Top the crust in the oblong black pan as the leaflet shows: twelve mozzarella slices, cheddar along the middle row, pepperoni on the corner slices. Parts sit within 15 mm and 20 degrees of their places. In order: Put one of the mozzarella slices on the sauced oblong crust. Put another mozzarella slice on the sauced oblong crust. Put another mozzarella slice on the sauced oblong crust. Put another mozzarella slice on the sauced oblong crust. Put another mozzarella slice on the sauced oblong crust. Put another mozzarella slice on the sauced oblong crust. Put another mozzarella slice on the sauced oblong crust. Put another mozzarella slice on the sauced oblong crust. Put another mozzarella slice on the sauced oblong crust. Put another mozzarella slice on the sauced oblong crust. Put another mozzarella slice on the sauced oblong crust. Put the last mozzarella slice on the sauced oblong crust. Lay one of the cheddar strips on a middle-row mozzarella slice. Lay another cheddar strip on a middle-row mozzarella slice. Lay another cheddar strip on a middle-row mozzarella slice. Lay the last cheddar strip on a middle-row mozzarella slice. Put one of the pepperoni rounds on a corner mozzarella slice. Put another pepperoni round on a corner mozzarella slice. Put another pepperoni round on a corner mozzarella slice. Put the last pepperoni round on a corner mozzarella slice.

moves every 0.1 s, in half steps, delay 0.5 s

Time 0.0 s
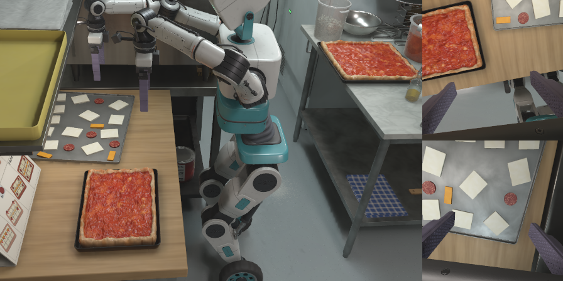C536 R404729675500600500494500600128e467675713 L460701582500600500493500600128e524649545

hold
B495500505
B483500518
B468499534
R507494495 L508496497 B455498547
B448498555
L503500500 B447497556
B452497551
L499500502 B462498541
B476499526
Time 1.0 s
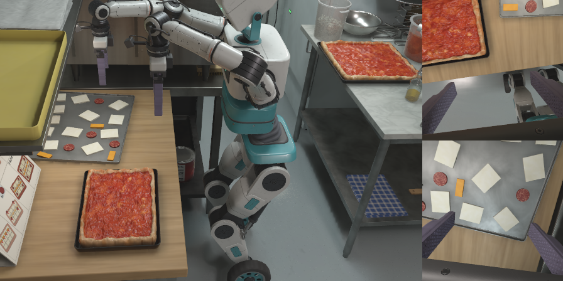C536 R412730664500600500486500599128e472675708 L475702576500600500486500599128e537648544

L494502500 B491500511
R493504502 B500500507
B503500515
L500500500 B503500527
L504500498 B503501538
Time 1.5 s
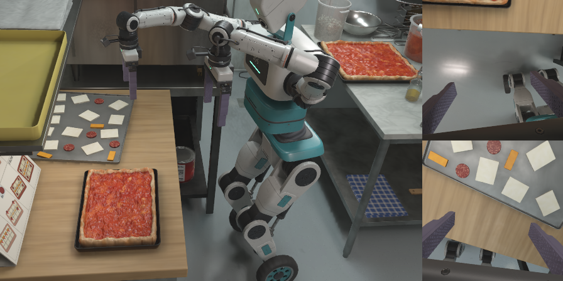C536 R440729641500600500468500595128e490675695 L519701566499600500468500595128e587649547

R503500497 B504501548
B504500556
L501500498 B505500563
R501500498 B505500569
B506500573
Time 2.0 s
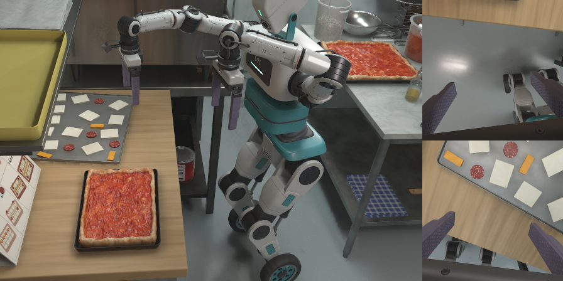C536 R441729631500600500462500592128e490675689 L525701562500600500462500592128e596649548

B506501576
B506501577
B506500577
B506500575
B506500572
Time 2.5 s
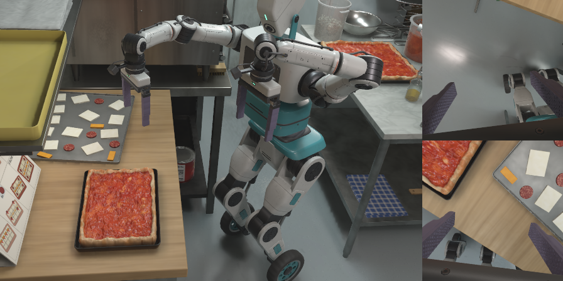C536 R452729595500600500441500581128e486675664 L549701547500600500441500581128e620649550

B506501567
B505501561
B504500553
B504500544
R496500502 B503500534
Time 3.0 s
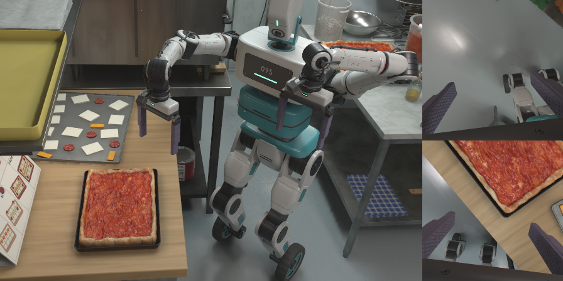C536 R476729556500600500420500560128e488675632 L583701539500600500420500560128e650649562

R497500500 L498500499 B502500524
L497500500 B501500513
R497498503 B503500502
R497500500 L497500500 B511500493
B523500485
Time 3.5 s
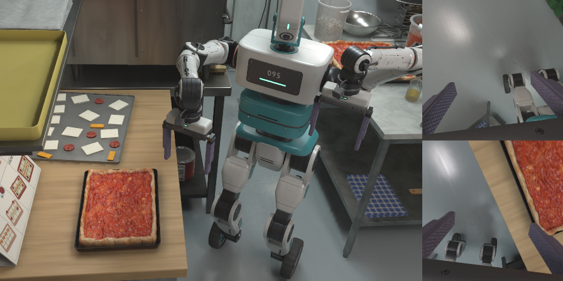C536 R499729533500600500410500543128e496675609 L607701538500600500409500542128e669649576

B536499478
R497504497 L497502495 B547499472
B555498467
R497502500 B560498464
B562498462
